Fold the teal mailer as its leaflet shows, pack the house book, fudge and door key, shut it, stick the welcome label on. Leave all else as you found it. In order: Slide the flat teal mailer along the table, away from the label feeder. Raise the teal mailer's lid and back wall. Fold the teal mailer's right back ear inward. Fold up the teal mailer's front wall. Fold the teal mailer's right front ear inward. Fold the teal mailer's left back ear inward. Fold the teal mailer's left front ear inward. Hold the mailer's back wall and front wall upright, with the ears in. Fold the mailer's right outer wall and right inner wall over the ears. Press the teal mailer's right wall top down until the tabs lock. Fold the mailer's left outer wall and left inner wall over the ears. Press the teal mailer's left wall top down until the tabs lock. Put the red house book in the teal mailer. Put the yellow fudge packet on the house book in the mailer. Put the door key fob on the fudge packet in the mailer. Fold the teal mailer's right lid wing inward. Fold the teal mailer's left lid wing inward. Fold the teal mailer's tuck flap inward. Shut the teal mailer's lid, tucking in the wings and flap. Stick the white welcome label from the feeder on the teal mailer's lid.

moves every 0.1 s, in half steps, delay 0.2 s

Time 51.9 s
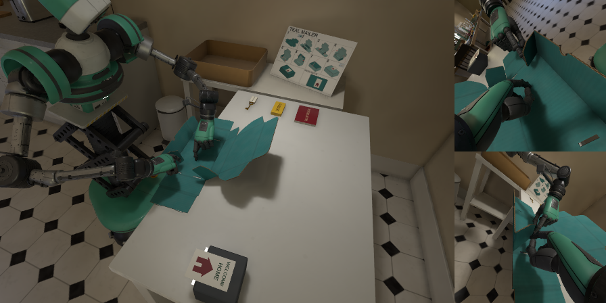C543 R446674406516597520560474575000t533578594i528612621m505541564r491538558l478538555e342637373 L477677441514599509533487594000t533422594i530391622m505460564r490462559l478463554e450630535

R494518523500478500500
R495516519500480500500i501500500
R502504501500496500500
R511486481500518500500 Li498512504
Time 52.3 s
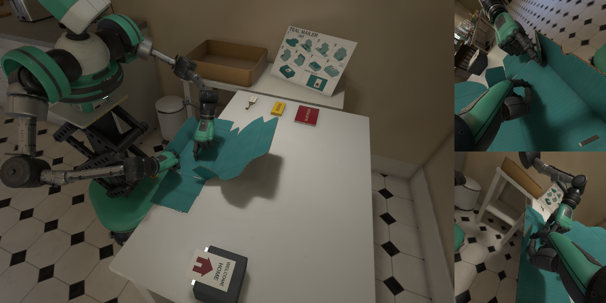C543 R444678412513597523547474584000t533578594i528612621m505541564r491538558l478538555e347640375 L476677441514599509533487594000t533422594i529391621m505460564r490462559l478463554e450630535

R511474462500532500500
R505470454502538501500
R498470446500538500500i500498500 Li497512503
R494472442500534500500e456464478
